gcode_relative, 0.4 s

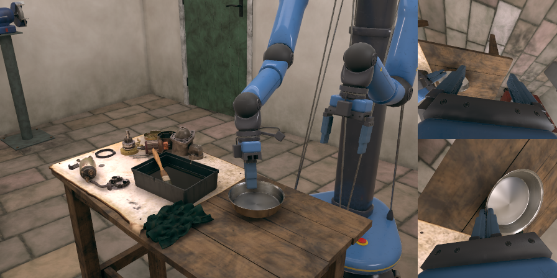R 658 33 39, 22 26 -94, 60 72 34, 6. L 514 223 170, 21 0 -98, 0 100 1, 94. Camera 1437 659 601, -65 -66 -39, -70 71 -3

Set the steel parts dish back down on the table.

T1 G91 G1 X0.3 Y-0.1 Z-3.4 A0.0 B0.0 C0.0 S0.0
